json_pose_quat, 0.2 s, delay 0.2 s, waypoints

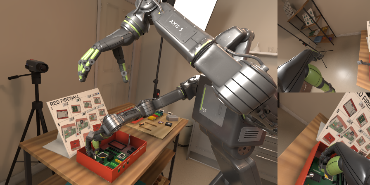R 599 -133 54, 0 0 -100, 64 -77 0, 10, tips 15 34 125, 24 58 126, 6 59 126, -10 40 66, -21 39 60. L 578 122 478, 0 0 -100, -100 0 0, 96, tips 15 12 123, 21 -106 124, 4 -106 125, -13 -107 122, -28 -104 102. Base. Camera 610 605 568, -26 -93 -25, -97 24 11
{"right": {"position": [0.599, -0.133, 0.054], "rotation": [0.001, -0.940, -0.341, 0.002], "gripper": 0.010, "thumb": [0.015, 0.034, 0.125], "index": [0.024, 0.058, 0.126], "middle": [0.006, 0.059, 0.126], "ring": [-0.010, 0.040, 0.066], "little": [-0.021, 0.039, 0.060]}, "left": {"position": [0.578, 0.122, 0.478], "rotation": [0.001, 0.707, -0.707, -0.001], "gripper": 0.096, "thumb": [0.015, 0.012, 0.123], "index": [0.021, -0.106, 0.124], "middle": [0.004, -0.106, 0.125], "ring": [-0.013, -0.107, 0.122], "little": [-0.028, -0.104, 0.102]}, "base": [0.000, 0.000, 0.000]}

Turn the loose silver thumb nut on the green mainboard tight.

{"right": {"position": [0.598, -0.137, 0.052], "rotation": [0.003, -0.712, -0.702, -0.003], "gripper": 0.000, "thumb": [0.015, 0.041, 0.125], "index": [0.024, 0.051, 0.126], "middle": [0.006, 0.051, 0.125]}, "left": {"position": [0.578, 0.121, 0.478], "rotation": [0.000, 0.707, -0.707, -0.001]}}
